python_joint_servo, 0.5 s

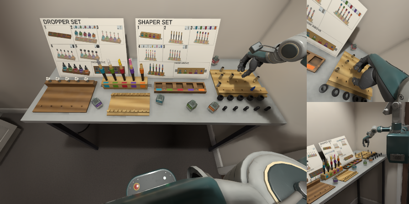R joints 77 103 -78 106 75 -55 30, 430 -532 143, 0 0 -100, 93 -36 0, 23, tips 15 28 125, 24 65 126, 7 66 125, -10 40 66, -22 39 60. Torso joints 648. Base. Camera 119 -23 536, 54 -13 -83, -25 -97 0
arm.servo_j([1.344, 1.797, -1.355, 1.845, 1.312, -0.968, 0.524])
arm.gripper.move(0.023)
arm.move_thumb(0.015, 0.028, 0.125)
arm.move_index(0.024, 0.065, 0.126)
arm.move_middle(0.007, 0.066, 0.125)
arm.move_ring(-0.010, 0.040, 0.066)
arm.move_little(-0.022, 0.039, 0.060)
torso.move(0.648)
base.move(0.000, 0.000, 0.000)

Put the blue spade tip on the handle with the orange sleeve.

arm.servo_j([1.277, 1.831, -1.501, 1.568, 1.554, -0.712, 0.142])
arm.move_little(-0.021, 0.039, 0.059)
